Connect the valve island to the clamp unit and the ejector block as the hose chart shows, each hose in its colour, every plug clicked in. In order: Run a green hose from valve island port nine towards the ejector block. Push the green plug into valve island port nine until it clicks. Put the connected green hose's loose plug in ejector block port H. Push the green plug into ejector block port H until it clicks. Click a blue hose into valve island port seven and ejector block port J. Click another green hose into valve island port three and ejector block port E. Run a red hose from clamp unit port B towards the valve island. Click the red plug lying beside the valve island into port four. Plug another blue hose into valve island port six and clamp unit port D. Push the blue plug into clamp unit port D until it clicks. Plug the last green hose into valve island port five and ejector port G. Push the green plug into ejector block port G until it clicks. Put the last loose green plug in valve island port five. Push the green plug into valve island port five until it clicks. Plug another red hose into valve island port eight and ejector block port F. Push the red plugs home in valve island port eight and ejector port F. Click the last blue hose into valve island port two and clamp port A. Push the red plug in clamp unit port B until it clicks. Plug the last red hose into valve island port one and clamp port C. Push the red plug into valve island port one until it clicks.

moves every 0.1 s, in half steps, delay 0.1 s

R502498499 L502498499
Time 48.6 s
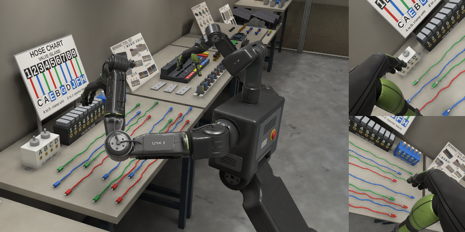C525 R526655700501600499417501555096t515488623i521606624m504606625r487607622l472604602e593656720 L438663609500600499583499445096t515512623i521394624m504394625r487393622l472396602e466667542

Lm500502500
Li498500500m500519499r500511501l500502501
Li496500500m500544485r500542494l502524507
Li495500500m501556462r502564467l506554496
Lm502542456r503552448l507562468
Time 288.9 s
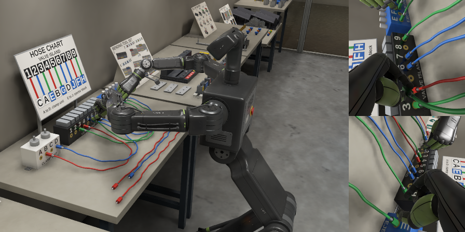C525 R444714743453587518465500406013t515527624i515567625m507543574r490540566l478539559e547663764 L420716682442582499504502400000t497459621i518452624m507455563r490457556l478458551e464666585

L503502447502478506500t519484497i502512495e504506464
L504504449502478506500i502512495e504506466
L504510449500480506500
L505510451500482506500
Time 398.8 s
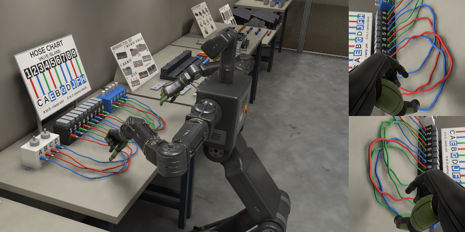C525 R502714741468587538422499437031t515515624i515579625m507543574r490541566l479539560e603663770 L450713606451587492516500401031t515486624i515421625m506457574r490460566l478461560e509664519

hold
R497500499
R496500500
hold
hold
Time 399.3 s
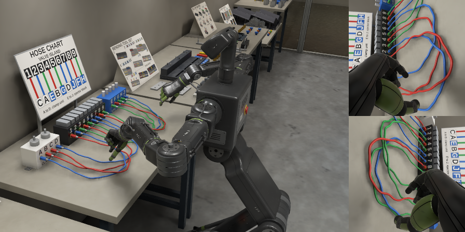C525 R501714741468587538422500437031t515515624i515579625m507543574r490541566l479539560e603663770 L450713606450586492516500401031t515486624i515421625m506457574r490460566l478461560e509664519

hold
hold
hold
hold
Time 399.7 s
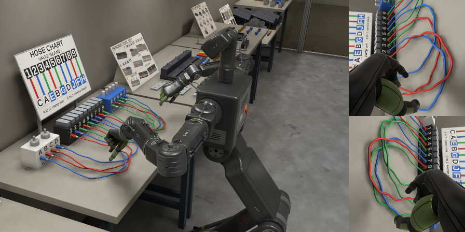C525 R501714741468587538422499437031t515515624i515579625m507543574r490541566l479539560e603663770 L450713606450586492516500401031t515486624i515421625m506457574r490460566l478461560e509664519

hold
hold
hold
hold
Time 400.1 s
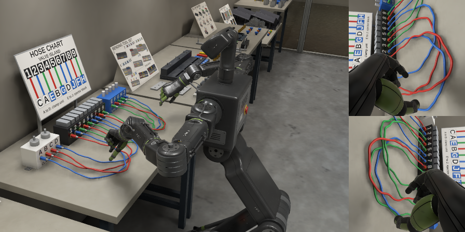C525 R501714741468587538422499437031t515515624i515579625m507543574r490541566l479539560e603663770 L450713606450586492516500401031t515486624i515421625m506457574r490460566l478461560e509664519

done
